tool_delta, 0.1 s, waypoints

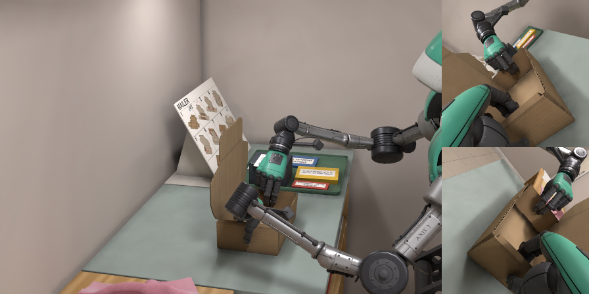R 132 693 1653, -20 98 -1, -24 -6 -97, 3, tips 15 41 121, 22 59 124, 6 59 123, -10 44 56, -22 42 51. L 64 684 1432, -8 94 34, -25 31 -92, 28, tips 15 -25 124, 24 -67 125, 6 -67 125, -10 -40 63, -21 -39 57. Base. Camera 736, 0 31 95, 100 1 0

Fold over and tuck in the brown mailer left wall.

R502499509500501500497t503527485i499487495m500488494r500499501l501499501 L500504507501500500480t500489498i499511498m500511498r500500500l500500499 B500500500
